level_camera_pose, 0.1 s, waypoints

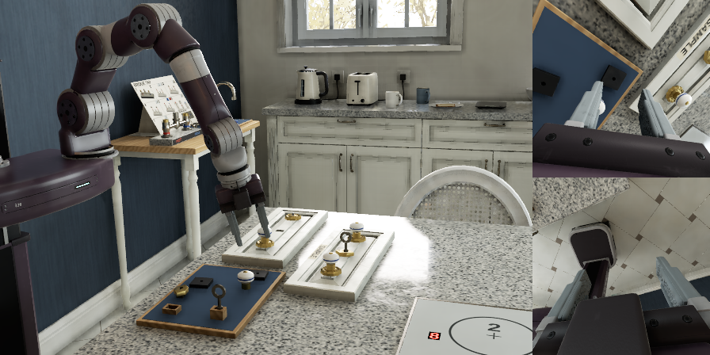R -484 265 956, 0 100 0, -50 0 -86, 94. L -43 445 1319, 23 97 9, 97 -24 11, 50. Base. Camera 551, -1 24 97, 100 3 0
R379566489500600500450500414094 L489611580523597509597476511050 B500500500

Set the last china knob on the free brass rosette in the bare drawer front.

L486615566503600502597497524050 B501500499
